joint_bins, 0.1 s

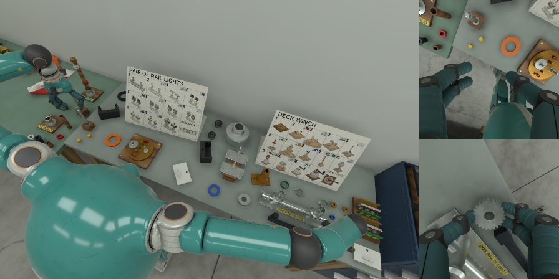R joints 72 103 -110 55 -44 61 -17, 274 -766 36, 0 -1 -100, -87 49 -1, 33, tips 0 -26 145, 12 24 147, -12 23 146. L joints 106 112 -73 125 -64 97 -26, 310 377 264, 1 0 -100, 42 -91 0, 48, tips 0 33 146, 12 -32 147, -12 -32 146. Torso joints 469. Base. Camera -61 -318 954, 54 14 -83, 36 -93 9

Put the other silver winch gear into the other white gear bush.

134 136 130 143 116 127 139 36 128 128 128 128 128 128 128 128 128 128 128 128 128 128 128 128 99 128 128 128 128 128 128 128 128 128 128 128 128 128
